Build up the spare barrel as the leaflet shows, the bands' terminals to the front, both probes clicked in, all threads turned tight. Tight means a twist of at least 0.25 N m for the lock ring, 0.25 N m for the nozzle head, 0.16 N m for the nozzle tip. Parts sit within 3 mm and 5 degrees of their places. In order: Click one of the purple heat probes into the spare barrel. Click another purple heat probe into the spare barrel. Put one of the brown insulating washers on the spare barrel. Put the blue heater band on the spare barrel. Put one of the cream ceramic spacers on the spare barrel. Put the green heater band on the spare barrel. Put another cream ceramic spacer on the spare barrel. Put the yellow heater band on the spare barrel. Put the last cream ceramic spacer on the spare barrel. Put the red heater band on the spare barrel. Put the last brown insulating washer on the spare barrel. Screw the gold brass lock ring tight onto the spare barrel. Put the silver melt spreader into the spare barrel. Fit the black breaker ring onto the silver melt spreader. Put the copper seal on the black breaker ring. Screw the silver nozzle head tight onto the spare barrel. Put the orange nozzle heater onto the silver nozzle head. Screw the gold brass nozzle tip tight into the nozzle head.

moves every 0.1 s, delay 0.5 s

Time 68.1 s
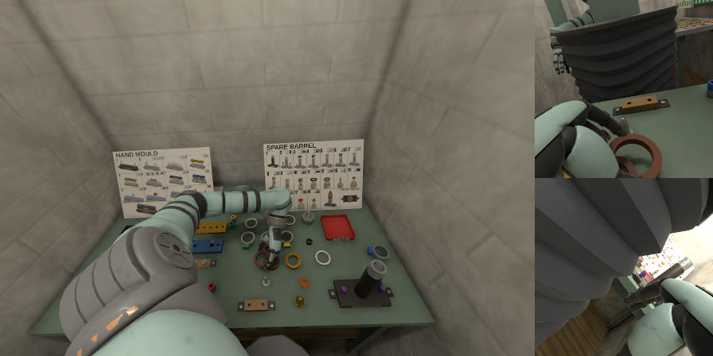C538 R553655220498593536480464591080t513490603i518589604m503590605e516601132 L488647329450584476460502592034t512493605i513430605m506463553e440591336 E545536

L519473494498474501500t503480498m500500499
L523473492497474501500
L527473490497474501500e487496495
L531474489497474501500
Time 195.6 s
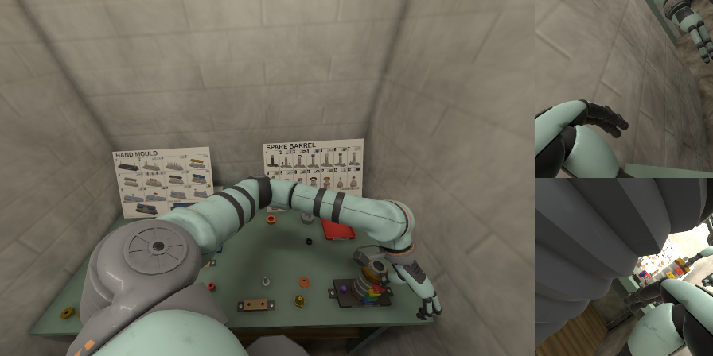C538 R553655220498593536480464591080t513490603i518589604m503590605e515601132 L566618290500600501431499573063t514496605i520420605m506420605e487580339 E545536

L522499510t492499500
L524499500t494497500
L523499491t497495501
L519498484t500495501
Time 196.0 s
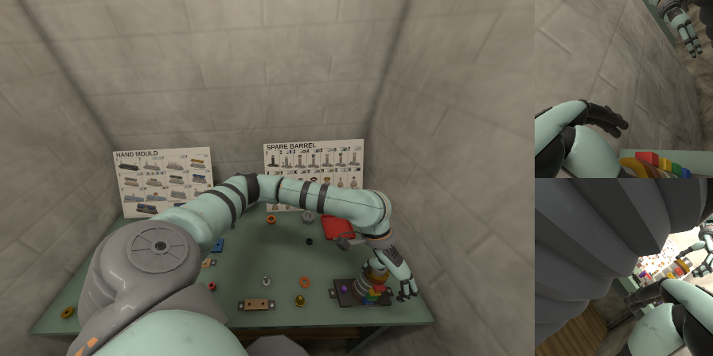C538 R553655220498593537480464591080t513490603i518589604m503590605e516601132 L562618298500600501431499573070t518503604i520420605m506420605e480579342 E545536

L513498478t503495501
L504498472t504495501
L495498471t505497501
L482498480
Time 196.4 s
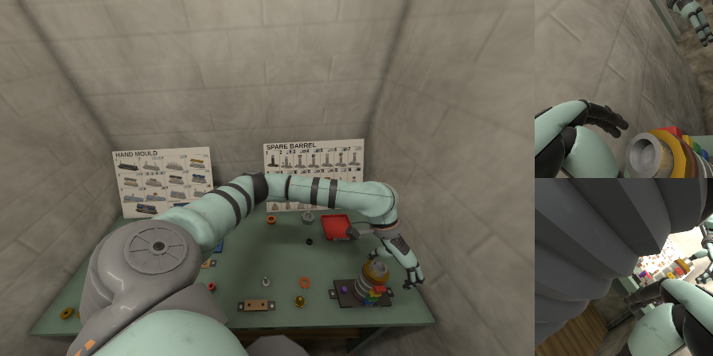C538 R553655220498593536480464591080t513490603i518589604m503590605e515601132 L570619303499600501432499573074t508506603i520420605m506420605e486579339 E545536

L472499492t503501500
L471499504e475505509
L476499514
L483499520t499506499
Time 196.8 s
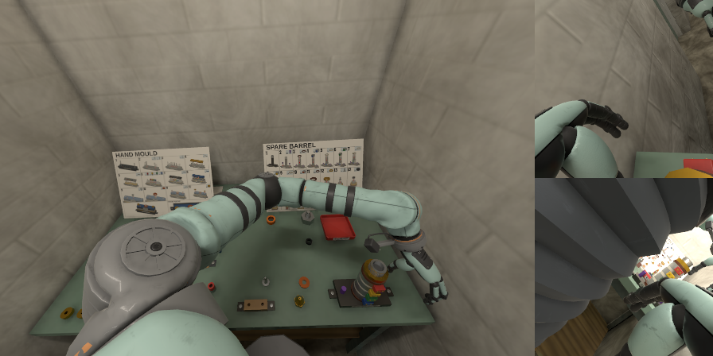C538 R553655220498593536480464591080t513490603i518589604m503590605e515601132 L575619294499600501432499573068t508501604i520420605m506420605e493579336 E545536

L490499524t496507499
L499500525t495507499
L508499524t493506499
L517499518t492502499
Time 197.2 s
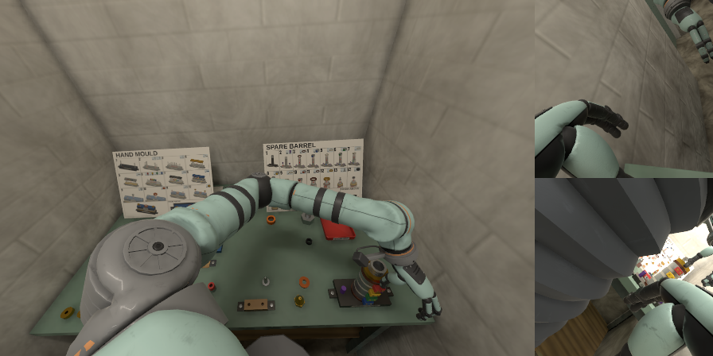C538 R553655220498593537480464591080t513490603i518589604m503590605e515601132 L566619290500600501431499573063t514496605i520420605m506420605e487580339 E545536

L522499510t493499500
L523499500t495497500
L523498491t497495501
L519498483t499493501
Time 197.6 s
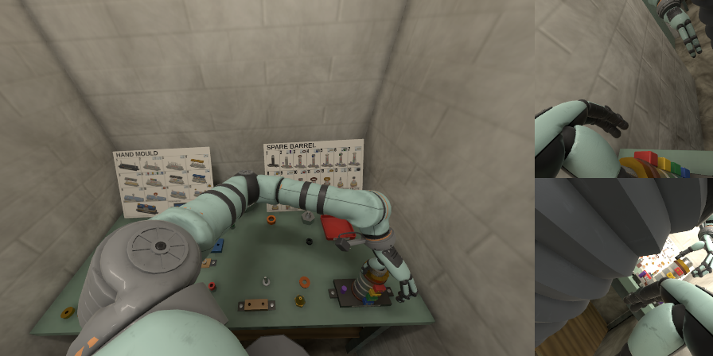C538 R553655220498593537480464591080t513490603i518589604m503590605e516601132 L562619298500600501431499573070t517503604i520420605m506420605e480580342 E545536

L514498477t503494501
L505498472t505494501
L495498471t505496501
L482498481t504499500
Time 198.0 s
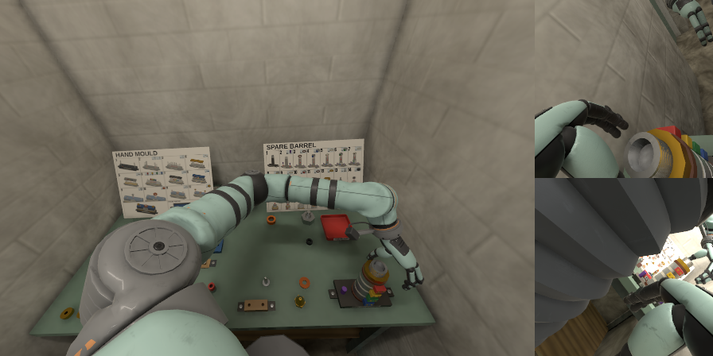C538 R553655220498593536480464591080t513490603i518589604m503590605e515601132 L570619303499600501431499573075t509507603i520420605m506420605e486579339 E545536

L472499493t502501500
L471499504t501502500
L476498513
L483499520t499506499
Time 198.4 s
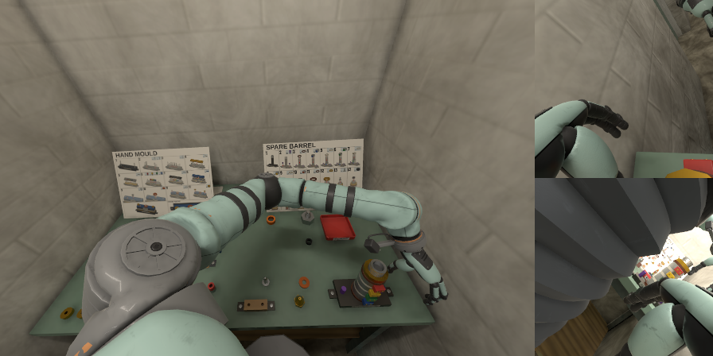C538 R553655220498593536480464591080t513490603i518589604m503590605e515601132 L575619294499600501432499573068t509500604i520420605m506420605e493579336 E545536

L490499524t497509499
L499499526t494511499
L506499526t491513498
L503499523t488515498
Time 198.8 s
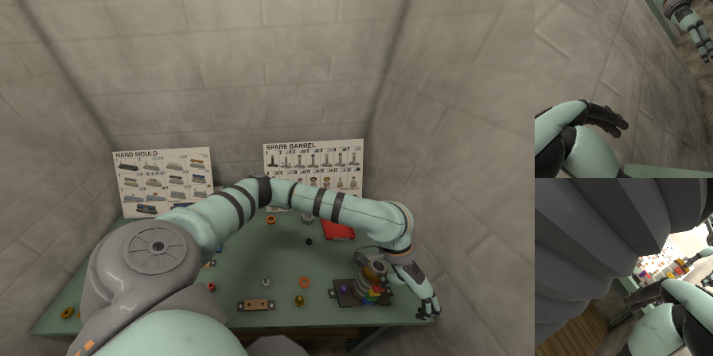C538 R553655220498593537480464591080t513490603i518589604m503590605e515601132 L566619290500600501431499573063t514496605i520420605m506420605e487580339 E545536

L497499519t483517498
L497499513t482514497
Lt495500499
Lt501494501
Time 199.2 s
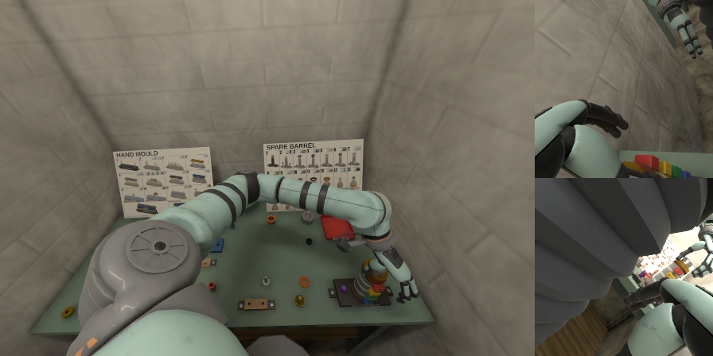C538 R553655221498593537480464591080t513490603i518589604m503590605e516601133 L562619298500600501431500573061t523493605i520420605m506420605e480579343 E545536

Lt503492502
hold
hold
L500498500500494500500
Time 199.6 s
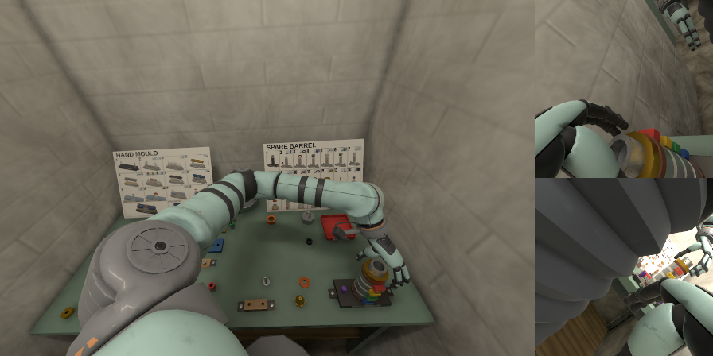C538 R553655220498593536480464591080t513490603i518589604m503590605e515601132 L561619304500600501431499573076t511508603i520420605m506420605e478578342 E545536

L500498500500489500500
L499499500500492500500
hold
hold
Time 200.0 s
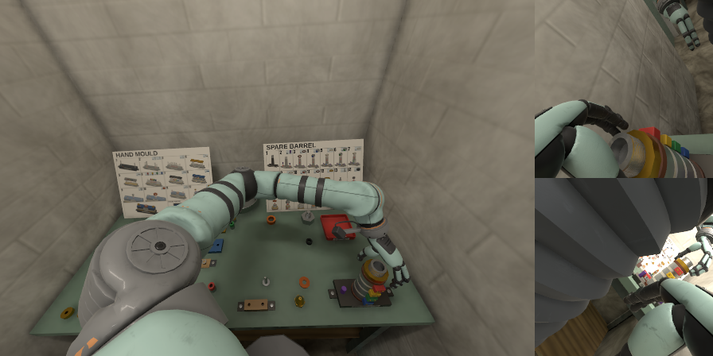C538 R553655220498593536480464591080t513490603i518589604m503590605e515601132 L561619304500600501432499573070t512502604i520420605m506420605e478578343 E545536

hold
Lt500495500i500506500m500505500
hold
Li500506500m500505500
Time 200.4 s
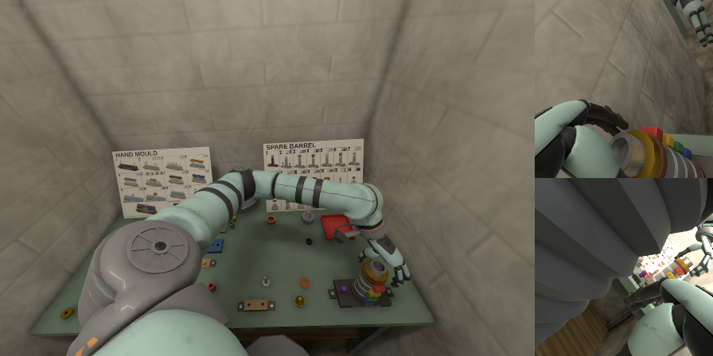C538 R553655220498593536480464591080t513490603i518589604m503590605e515601132 L561619304499600501424499565069t512501605i520420605m506420605e477577343 E545536

Lt500496500i500506500m500505500
Lt500496500i500506500m500505500
Lt500496500i500506500m500505500
Lt500496500i500502500m500505500
Lt500501500i499500500m500502500
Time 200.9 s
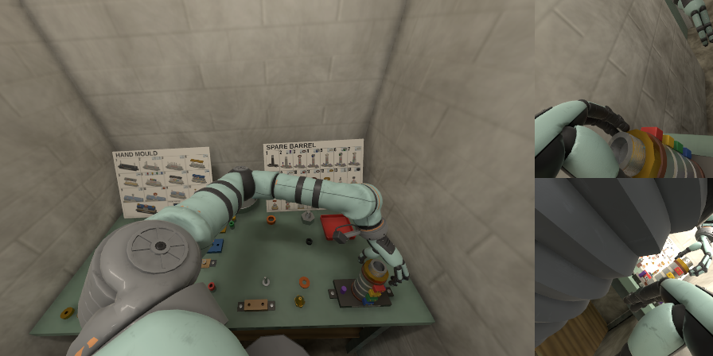C538 R553655220498593536480464591080t513490603i518589604m503590605e515601132 L561619304499600501424499565060t512497605i520425605m506424605e477578343 E545536

Lt501493500i499504500m500502500
Lt501486499i499508500m500506499
Lt501479498i499511499m499509498
hold
Lt501480497i499512498m500510498
Li499512499
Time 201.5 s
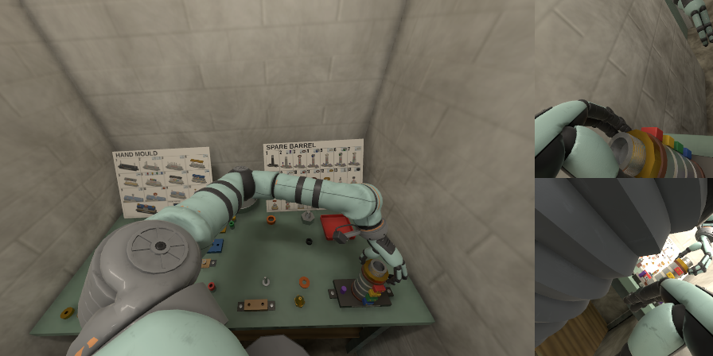C538 R553655220498593536480464591080t513490603i518589604m503590605e515601132 L561619304499600501424499565051t513494605i520430605m506430605e477578343 E545536

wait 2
L499498500500520500500e510503497
L499498499500541500500
L499498499500547500500
L500498500500545500500t493481498
L500498500499529500500t487481497
L501498501500511500500t483482497i500510498
Lt481483497
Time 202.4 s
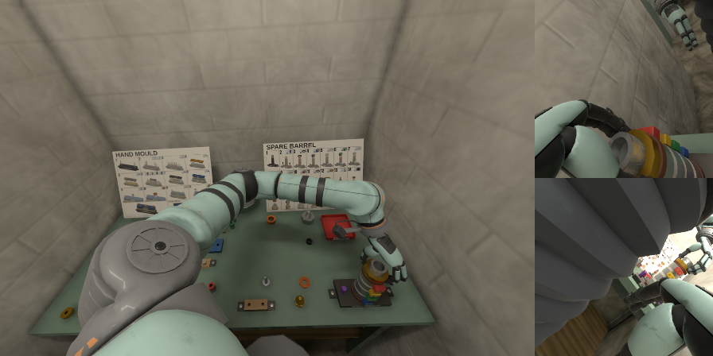C538 R553655220498593536480464591080t513490603i518589604m503590605e516601132 L561619304500600501439499579048t517492604i520431606m505431605e478578342 E545536

hold
L504498501500501500500t491488499i500506500m501507499
Lt495496500i500502500m500503500
Lt500501500i500499500m500499500
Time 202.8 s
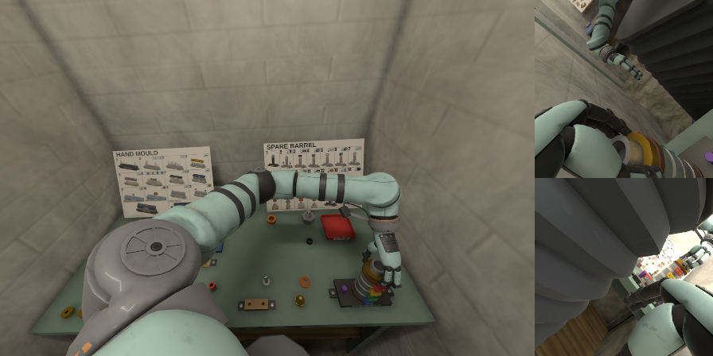C538 R553655220498593536480464591080t513490603i518589604m503590605e516601132 L561618304500600500486500599044t524489604i520434605m505432605e489577340 E545536

Lt499502500i499499500
L502499500t498502500i499499500m500498500
L501499500t498502500i499498500m500498500
Lt496504500i500494500m500495500
Lt492508500i500491500m500493500
